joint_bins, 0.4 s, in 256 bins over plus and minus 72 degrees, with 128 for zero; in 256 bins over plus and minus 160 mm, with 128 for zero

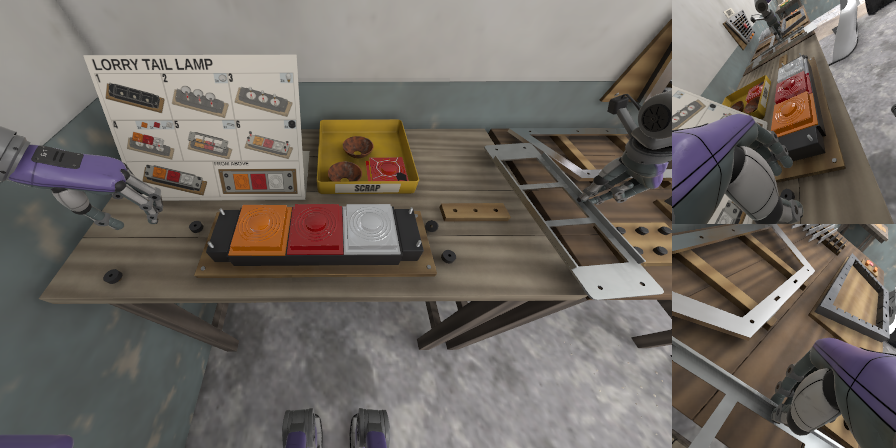R joints 124 62 -123 60 -96 67 -92, 518 -567 32, -1 26 -97, 8 -96 -26, 0, tips 15 40 124, 23 52 124, 6 53 125, -10 42 56. L joints 139 90 -117 108 120 -65 -58, 398 340 113, 0 0 -100, -37 93 0, 38, tips 15 -20 125, 24 -73 125, 6 -73 125, -10 -40 66. Torso joints 441. Base. Head 0 54. Camera 155 0 435, 58 0 -81, 0 -100 0

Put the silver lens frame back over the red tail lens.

131 129 129 129 127 131 127 0 128 128 128 128 128 128 128 128 128 128 128 128 128 128 128 128 128 128 128 100 128 128 128 128 128 128 128 128 128 128 128 128 128 128 128 128 128 128
